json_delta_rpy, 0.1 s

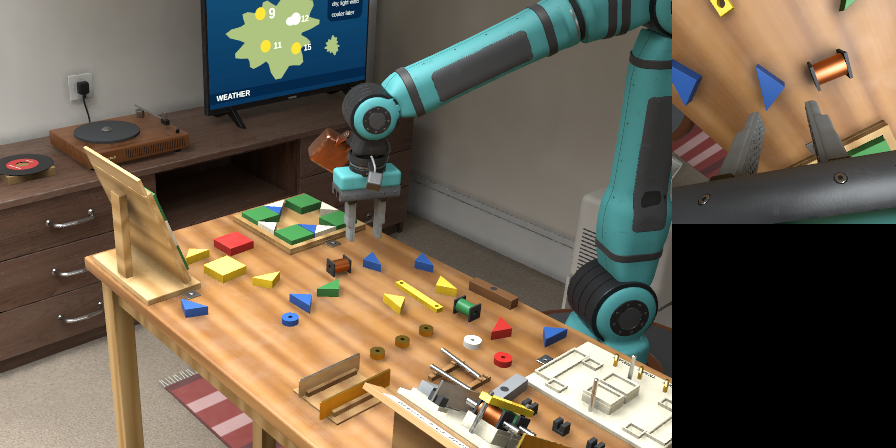R 540 -196 63, 0 -1 -100, 97 -25 0, 41. Base. Camera 1343 897 702, -51 -75 -42, -83 55 3

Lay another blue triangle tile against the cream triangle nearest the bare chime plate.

{"arm": {"position": {"x": -0.1, "y": 1.0, "z": -1.3}, "rotation": {"roll": -0.1, "pitch": 0.0, "yaw": -0.5}}}
